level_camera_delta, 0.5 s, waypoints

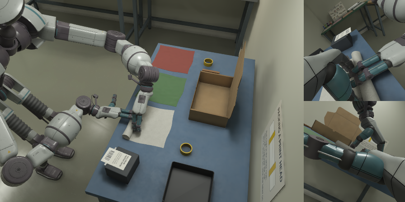R -151 1140 877, 55 83 -10, 78 -56 -27, 119, tips 154 1 39, 38 178 118, 6 189 125. L -68 1064 848, 0 100 -1, 23 1 97, 105, tips 21 5 153, 30 -121 155, 6 -121 155. Base. Camera 1939, 0 74 68, 100 0 0

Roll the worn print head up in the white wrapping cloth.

R513502496500500501500t500500500i499497504m500500500 L505500498500500500501t501500500i500500500m500500500 B500500500
